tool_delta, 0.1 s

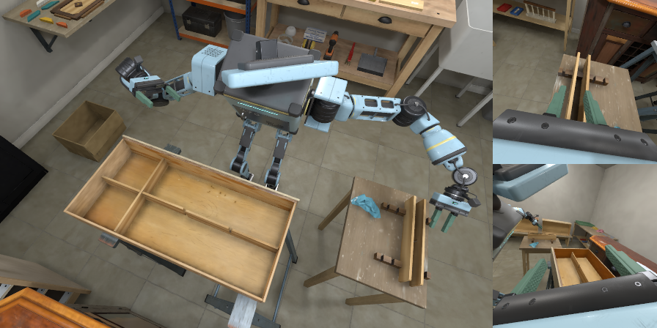R -278 656 648, 73 7 -68, -59 -43 -68, 110. L 748 930 282, -30 63 -71, -93 -1 38, 34. Base. Camera 1093, 2 86 51, 100 -2 0

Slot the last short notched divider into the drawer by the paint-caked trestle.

L470501520500485500500 B500500500
